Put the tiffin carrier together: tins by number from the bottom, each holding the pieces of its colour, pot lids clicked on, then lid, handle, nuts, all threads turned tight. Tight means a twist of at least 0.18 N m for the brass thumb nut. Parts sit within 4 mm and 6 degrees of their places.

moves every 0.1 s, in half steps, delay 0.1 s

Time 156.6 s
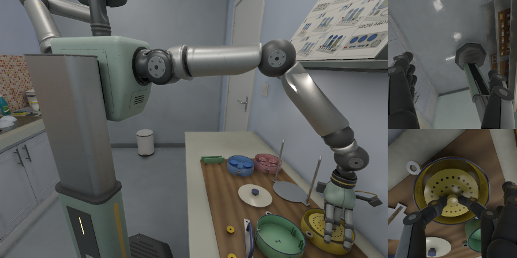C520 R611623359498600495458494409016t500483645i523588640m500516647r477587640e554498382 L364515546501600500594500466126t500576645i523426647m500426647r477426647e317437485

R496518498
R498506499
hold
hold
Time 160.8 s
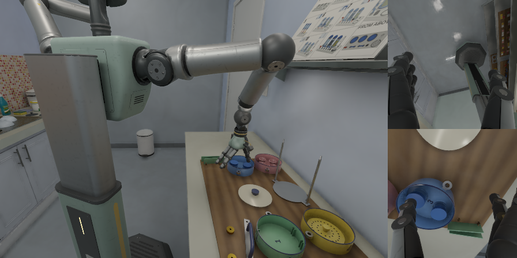C520 R551614442498600499408498462126t500424645i523602629m500574647r477600632e555494385 L364515546501600500594500466126t500576645i523426647m500426647r477426647e317437485

R439498584501524498500
R439500584501524498500e498624559
R443500577500520500500e496594572
R449500569500518500500e499554580
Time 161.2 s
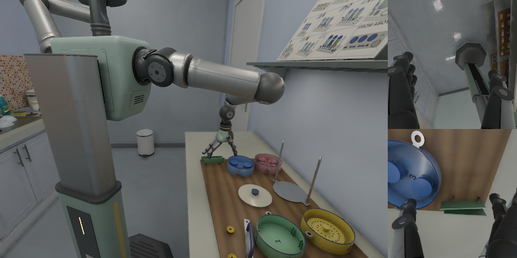C520 R537614461498600500402499479126t500424645i523602629m500574647r477600631e556520394 L364515546501600500594500466126t500576645i523426647m500426647r477426647e317437485

R456500559500516500500e501526576
R466498548500514500500e502508565
R476498531500510500500e501500547
R488498512e500500522
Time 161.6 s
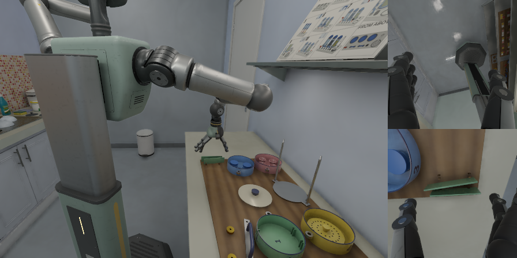C520 R527614476499600500400499493126t500424645i523602629m500574647r477600631e556528412 L363515546501600500594500466126t500576645i523426647m500426647r477426647e317437485

Re499500506
hold
hold
hold
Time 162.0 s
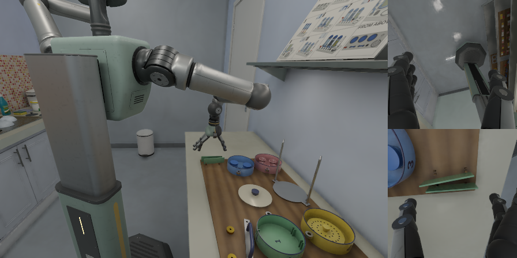C520 R526614476499600500400499493126t500424645i523602629m500574647r477600631e556527412 L363515546501600500594500466126t500576645i523426647m500426647r477426647e317437485

Rt500498499i500501499m500502499r500501499
hold
hold
Rr500501499
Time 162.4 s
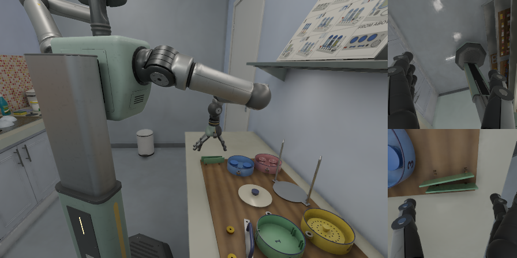C520 R527614476499600500400499493126t500423644i523603628m500576646r477598633e556527412 L363515546501600500594499466126t500576645i523426647m500426647r477426647e317437485

hold
Rr500501499
hold
Rr500501499
hold
Rr500501499
hold
Rr500501499
R498502499
R498518499r500501499e499502506
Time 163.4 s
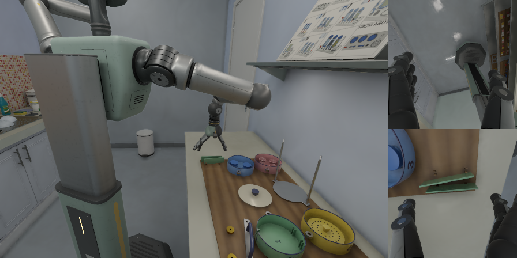C520 R527614476499600500400499493126t500423644i523603628m500576646r477594636e556527412 L363515546501600500594499466126t500576645i523426647m500426647r477426647e317437485

R498534499r500501499e500502509
R500538500e500502509
R498532499r500501499e500500509
R499526497r500501499e499502506
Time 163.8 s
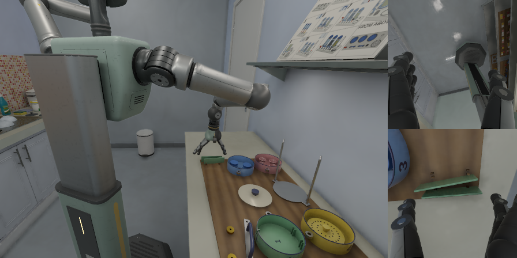C520 R527621476499600500400499493126t500423644i523603628m500576646r477591638e556528413 L363515546501600500594499466126t500576645i523426647m500426647r477426647e317437485

R499520497
R499516497r500501499
R499514497r500501499
R498508499
